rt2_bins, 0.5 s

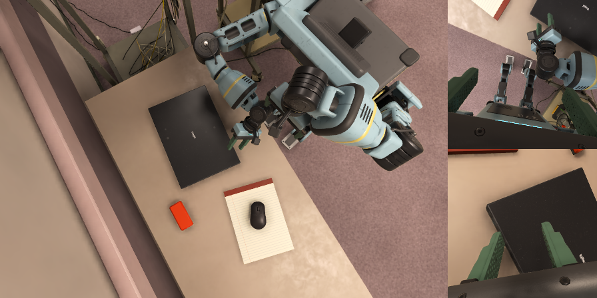R 519 -23 92, 65 10 -75, 70 -45 55, 50. L 430 48 502, 0 0 -100, 0 -100 0, 110. Camera 692 103 1225, -11 -13 -98, -76 65 0

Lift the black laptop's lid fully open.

0 98 42 125 63 115 125 140 128 128 128 128 128 128 0
